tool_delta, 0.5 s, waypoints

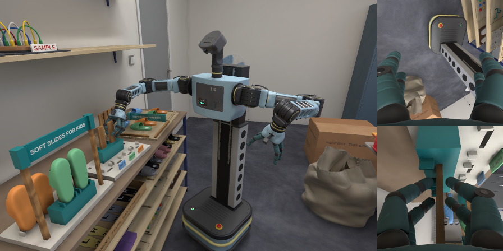R -411 466 1079, -21 78 -59, 94 -1 -35, 17, tips 19 -17 130, 19 16 131, -19 16 131, -19 -17 131. L 318 456 852, -17 92 35, -71 -36 61, 112, tips 19 66 131, 19 -66 131, -19 -66 131, -19 66 131. Base. Camera 594, -1 37 93, 100 2 0

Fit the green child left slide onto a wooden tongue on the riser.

R500501469500500500503t500499501i500502500m500502500r500499500 L500500500 B500500500
